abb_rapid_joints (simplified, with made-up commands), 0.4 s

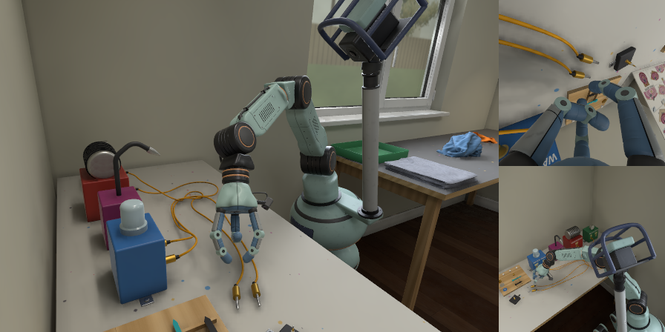R joints -29 24 75 21 43 -51, 569 393 871, 24 52 -82, 34 75 58, 31, tips 0 29 102, 18 10 146, -18 11 147. Torso joints 49. Base. Camera 833 855 1243, -50 -81 -32, -86 51 4
MoveAbsJ [-29.2,24.4,74.6,21.5,42.6,-51.4], v10, fine, tool0;
g_MoveTo 31.1;
Set_thumb [0.0,28.7,102.5];
Set_index [18.2,10.2,146.3];
Set_middle [-18.3,10.5,146.6];
Set_torso [49.3];
Set_base [0.0,0.0,0.0];

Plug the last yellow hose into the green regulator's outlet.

MoveAbsJ [-29.0,27.3,76.4,23.6,38.1,-53.9], v150, fine, tool0;
Set_thumb [0.0,28.6,102.5];
Set_index [18.1,10.3,146.3];
Set_middle [-18.6,10.2,146.7];
Set_base [0.1,0.0,0.0];
